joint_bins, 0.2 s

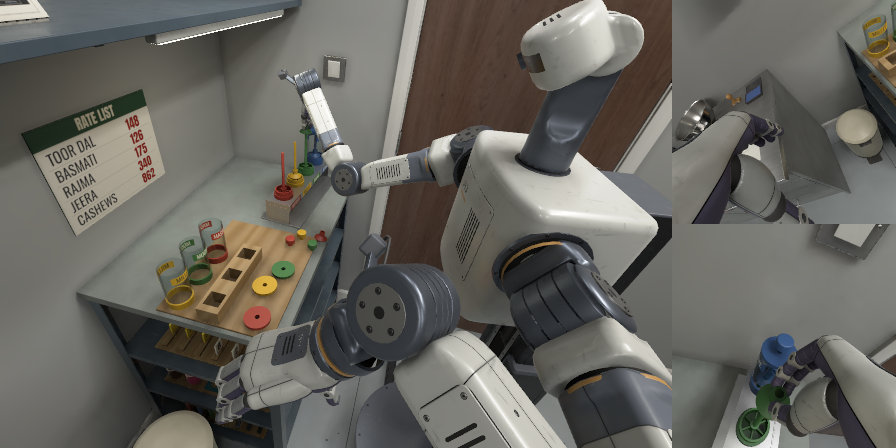R joints 55 19 34 79 -51 -98 57, 524 -664 1133, 25 -14 -96, -42 -91 3, 11, tips 14 32 124, 23 58 125, 6 57 125, -10 43 56, -22 42 51. L joints 121 88 -97 140 -100 82 -127, 400 310 1185, 0 0 -100, -100 0 0, 96, tips 15 12 123, 21 -106 124, 4 -106 125, -13 -107 122, -28 -104 102. Torso joints 779. Base. Camera 350 499 1589, 2 -79 -61, -99 -9 7

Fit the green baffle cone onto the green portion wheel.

126 127 129 129 128 129 128 0 128 128 128 128 128 128 128 128 128 128 128 128 128 128 128 128 128 128 128 128 128 128 255 128 128 128 128 128 128 128 128 128 128 128 128 128 128 128 128 128 128 128
